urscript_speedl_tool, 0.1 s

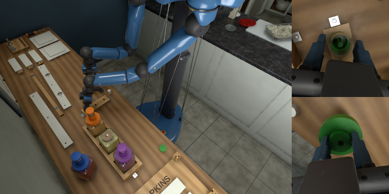R -370 933 899, -6 100 -4, -97 -7 -24, 41. L -387 980 700, -32 94 -11, -30 1 95, 53. Base. Camera 1913, 1 78 62, 100 -1 0

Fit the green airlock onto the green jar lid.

speedl(in_tool([0.000, 0.000, 0.000, 0.00, 0.00, 0.00]), a=5) # right
rq_move(184) # right
speedl(in_tool([-0.011, -0.001, 0.024, 0.00, 0.00, 0.00]), a=5) # left
rq_move(112) # left
set_base([0.000, 0.000, 0.00])
